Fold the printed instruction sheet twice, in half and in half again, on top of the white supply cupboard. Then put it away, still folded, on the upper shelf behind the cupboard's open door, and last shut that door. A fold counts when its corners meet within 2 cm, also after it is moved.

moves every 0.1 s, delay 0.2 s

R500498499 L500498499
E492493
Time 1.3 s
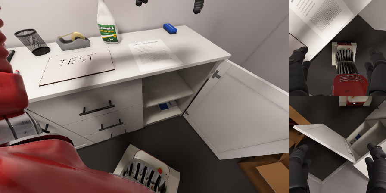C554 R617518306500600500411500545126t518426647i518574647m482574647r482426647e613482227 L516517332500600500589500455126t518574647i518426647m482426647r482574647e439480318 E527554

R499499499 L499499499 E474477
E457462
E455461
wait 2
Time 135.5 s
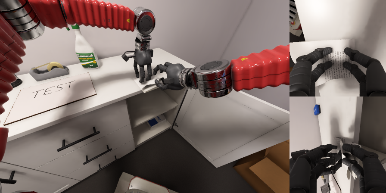C544 R519566346458548577523588458020t519482647i518518646m482518646r482482647e606496265 L498575358498600506459493591025t518521646i518480647m482480647r482520646e426505319 E516544

R504507502492500495500 Li500499500
R502507501494500496500e483487500
R500505500495500497500e490495502 Lm500496501
Rm500502500e495498501
hold
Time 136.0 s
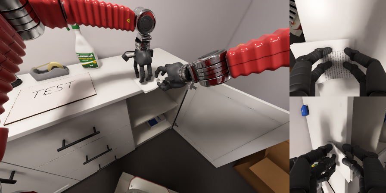C544 R522571347462562569530579446020t519482647i518518646m482517646r482482647e597488264 L498575358498600506459493591026t518521646i518479647m482480647r482520646e426505319 E516544

R500499499m500502501
Li500501500
R500500499m500502501 Lm500497500
R500503500498500499500m500503501
R500506502497500498500e491498504
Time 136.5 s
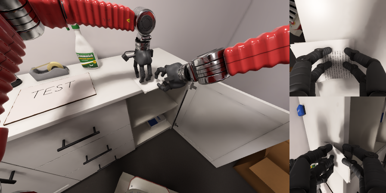C544 R521571347462563568531578445020t519482647i518518646m482517646r482482647e596487264 L498575358498600506459493591026t518521646i518479647m482479647r482520646e426505319 E516544

R499508503496500497500e490499506 Lm500497501
R499510502496500498500m500504501
R499508502m500502500
R499507502m500501500e503510507 Lm500499501
R499505502m500499500e506512507
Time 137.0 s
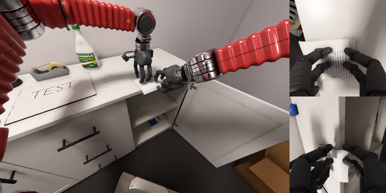C544 R521577348464568564533573440020t519482647i518518646m482519647r482482647e592487267 L498575358497600506459493591026t518521646i518479647m482478647r482520646e426506319 E516544

R498504501e506511506
Re504508504
Lm500499500
hold
hold
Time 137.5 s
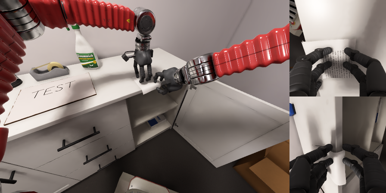C544 R521578349464568564533573441020t519482647i518518646m482518647r482481646e594491269 L498575358498600506459493591026t518521646i518480647m482479647r482520646e426505319 E516544

R501496498e503500498
R503492495r500501500e507499495 Lm500500501
R503488493e513502494
R503486493502500501500e517506494
R503484495504500502500e521510494
R502481497506500503500e521512494
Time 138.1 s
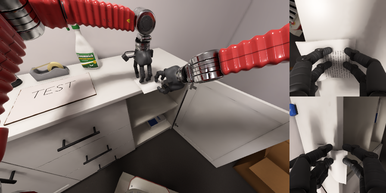C544 R522575347464567565532574441020t519482647i518518646m482519647r482482647e600492266 L498575358498600506459493591025t518521646i518480647m482479647r482520646e426505319 E516544

R499480497507500504500e520514495
R496480497509500505500e519516497
R493484495509500505500
R491488495508500504500
R493494497505500503500
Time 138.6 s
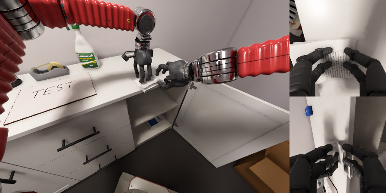C544 R521565345459554573526584452020t519482647i518518646m482519647r482482647e610499264 L498575358498600506459493591025t518521646i518480647m482479647r482520646e426505319 E516544

R497498498 Lm500499500
R500498499
hold
R500498500501500500500 Li500499500
R498496500503500502500 L500499500499500500500
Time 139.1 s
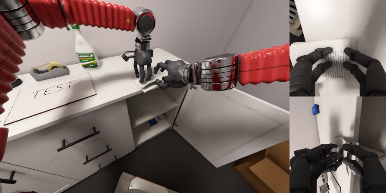C544 R519563344458550576524587456020t519482647i518518646m482519647r482482647e612502265 L498575358498600506459493591025t518521646i518480647m482479647r482520646e426505319 E516544

R496494500506500504500 L500499500497500499500m500500499
R492495499508500504500 Lm500500499
R488498497508500504500 L500499499m500500501
R486500495 L500499498500501500500m500500501
R487503493500500500500 L501499498
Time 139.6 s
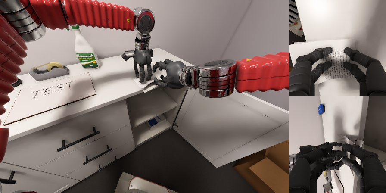C544 R516561344456539581519592466020t519482647i518518646m482519647r482482647e614511268 L498575358499600503459496591025t518521646i518480646m482479646r482520646e426506319 E516544

R491506493497500498500 L501499497499501500500t500499500
R496509494494500497500
R499511496491500495500 Lt500499501
R499511498489500494500
R499511498488500493500
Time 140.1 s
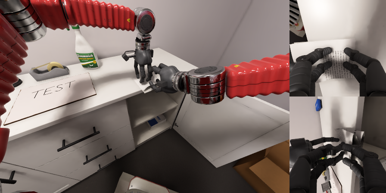C544 R512565342457545578521589460020t519482647i518518646m482519647r482482647e610510271 L499575357499600503460497592025t518521646i518480647m482479647r482520646e426506320 E516544

R500511500488500493500
R499512501490500494500
R498511502492500496500
R499507502495500498500 Lt500500499
hold
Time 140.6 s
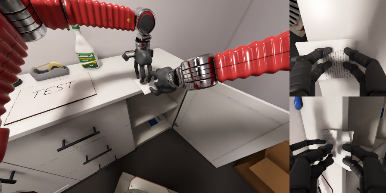C544 R512574342464566566531575442020t519482647i518518646m482518647r482482647e599497271 L499575357499600503460497592025t518520647i518479647m482479647r482520646e426506320 E516544

Lm500500499
hold
R499501500 L500499499
R499504501500500499500
R499506502 L500500499
R499506502
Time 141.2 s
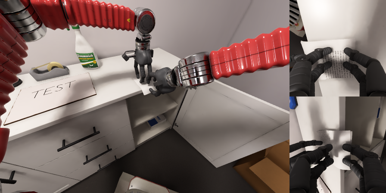C544 R512575342464567565532574441020t519482647i518518646m482518647r482482647e598497271 L499575357499600503460497592025t518521646i518479647m482479646r482520646e426506320 E516544

R499505501 Lm500500501
R499503501
R499501501
Lr500500501
Rr500499501
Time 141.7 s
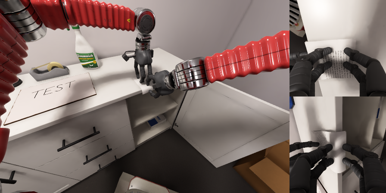C544 R511578343464567565533574441020t519482647i518518646m482518647r482483646e597499273 L499575357499600503460497592025t518521646i518480646m482480646r482521647e426506320 E516544

Rm500500499
Ri500500501 Lt500500501
Rr500498501
Rt500501500r500499501 Lr500499500
R500500499501500500500i500499500r500501500 L501500498i500499501
R501500498503500502500t500509497i500488496m500489497r500512496 L502500496
R501500497505500503500t500516493i500477490m500479491r500523490 L503500494t500500499r500499499
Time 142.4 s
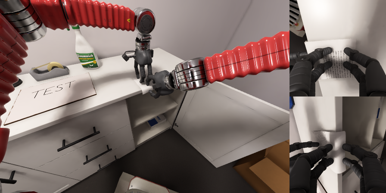C544 R511578343464567565533574441019t519482647i518518647m482518646r482482647e597499274 L499575357499600503460497592025t518521647i518480646m482480647r482521647e426506320 E516544

R501499497505500503500t500519492i500473487m500475489r500527487 L503500494
R501499497504500502500t500513495i500482492m500484493r500519491 L502500495
R500500498504500502500t500508497i500489496m500492497r500514495 L501500496
Rt500505498i500494498m500496499r500509497 L501500497
R500501500501500501500t500503500i500497500m500499501r500506499
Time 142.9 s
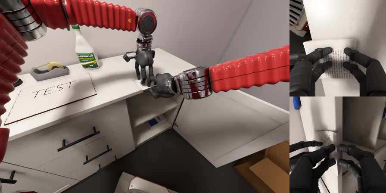C544 R512578342462560570529580448003t519489645i518508644m482508643r482489645e603505274 L500575355499600503460497592025t518521646i518480647m482480647r482520646e427506320 E516544

Rt500501500i500499500m500501501r500504499
Rt500501500i500500501m500502501r500503499 Li500498500m500499500
Rm500502501r500502500 Lt500499500
Rt500500501i500500501r500501500 Li500497500
Rt500499501i500500501m500502502r500500501
hold
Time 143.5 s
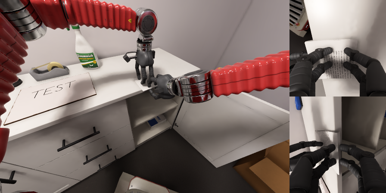C544 R512578342461558571528581449007t519488646i518511646m482512645r482489645e604508274 L501575355499600503460497592025t518520646i518480646m482480646r482521646e427506319 E516544

R499499499502500501500t500504499i500494498m500495499r500505499 L500499498m500498500
R500499497506500502500t500508497i500488495m500488496r500511496 L501499496r500498500
R502498496508500504500t500511495i500484492m500484493r500515493 L502499495
R502499496508500505500i500484493r500516493 L502499495t500500501i500499501m500500501
R502500496508500504500t500510496 L502499496m500501500
R502500496508500504500 L502499496
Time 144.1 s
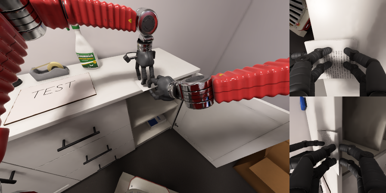C544 R512578341458550576524587456002t519490646i518508645m482509645r482490645e609516274 L501575353499600503460497592025t518520646i518479646m482479646r482520646e427506319 E516544

R502499497506500503500
L500500498
hold
hold
Lt500501499
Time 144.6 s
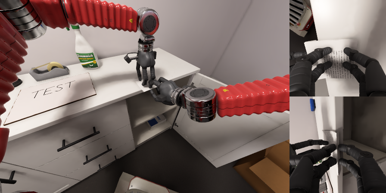C544 R513578340456541580520591464001t519490646i518508645m482509645r482491645e613523274 L502575352499600503460497592025t518520647i518479647m482479646r482520646e427505319 E516544

Li500499500r500500501
Li500500499
Li500500499
Li500500501
Li500500501
Lr500500499
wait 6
Lr500501500
hold
hold
Li500500499
Lr500500501
Lt500499500
hold
hold
R500499499t500508496i500489495m500490496r500512495 Lt500500501i500500501
R500499498499500499500t500501498i500498498m500498499r500503498
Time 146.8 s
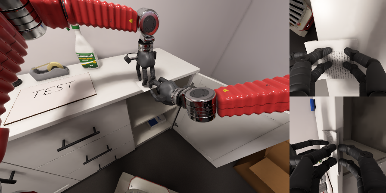C544 R513578340456541580520591464002t519490646i518508645m482509645r482491645e613523274 L502575352499600503460497592025t518521646i518479646m482480646r482520647e427505319 E516544

R501499496497500498500t500494500i500507501m500506501r500494500
R503499494496500498500t500493501i500510502m500509502r500492501
R504497491495500497500t500493501i500510502m500509502r500492501
R506496488494500496500t500496501i500506501m500505501r500495501 Lr500501500
R506493486492500496500t500499500i500502500
R507491487490500495500
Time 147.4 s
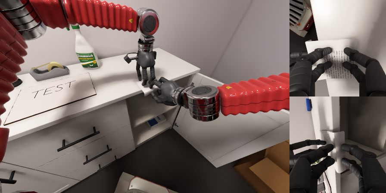C544 R515578337458548577523588458019t519482647i518517647m482517647r482483646e613516271 L502575352498600503460497592025t518520647i518479647m482480646r482520647e427505319 E516544

R505487490490500494500 Lt500500499
R502484495490500494500 Lr500502500
R501485498492500496500
hold
Lr500501501
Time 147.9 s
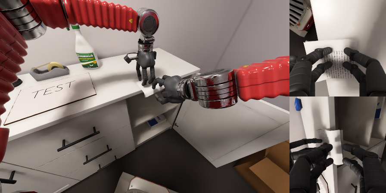C544 R518572332463564567531577444020t519482647i518518647m482518647r482482647e607496264 L502575352498600503460497592025t518520646i518479647m482480646r482520646e427505319 E516544

Lm500499501
hold
Lt500500501
hold
hold
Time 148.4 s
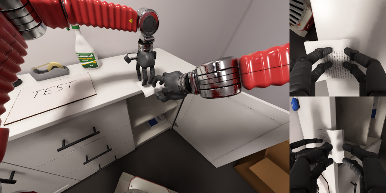C544 R518572331463565566531576443020t519482647i518518647m482518647r482482647e607496264 L502575352499600502460497592025t518521646i518480647m482480647r482520647e427505319 E516544

R499497501 L499499501493500497500t500499500i500502500m500501500r500499500
R498496502 L498498503487500494500t500495500i500505500m500505500r500495500
R497495504500500499500 L497499505486500493500t500494500i500505500
R497494504 L498499505486499494500t500494500i500505500m500506500r500495500
R497494504 L498499505487499495500t500495500i500505500m500506500r500495500
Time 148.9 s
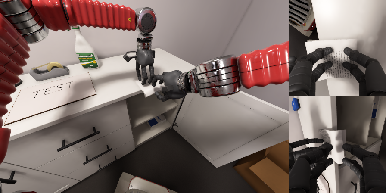C544 R517571332463566566532575442020t519482647i518518647m482518647r482482647e606495264 L501574353504599491460510591019t518517647i518482647m482482647r482518647e426510321 E516544

R497494505499500500500 L497500505489499495500t500496500i500505500m500505500r500495500
R497494505 L497500505490500495500t500498499i500505498m500505498r500496499
R497493504 L497500504491500495500t500493497i500511495m500511495r500490496
R498494504 L498500504493499496500t500490496i500516493m500516493r500485493
R498496503 L498499503494499497500
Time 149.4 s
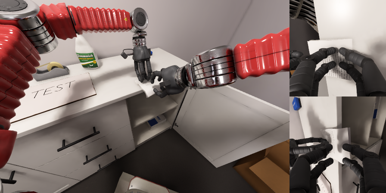C544 R516568335464566565532575442020t519482647i518518647m482518647r482482647e603492264 L500574355513594470462533586004t518509646i518490646m482490646r482510646e427517324 E516544

R498497501 L499498501t500493497
Li500510496m500510496r500490496
L500498500500500500500t500495498i500507497m500507497r500492497
Lt500497499i500505498m500505498r500494498
Lt500498500i500504499m500504499r500496499
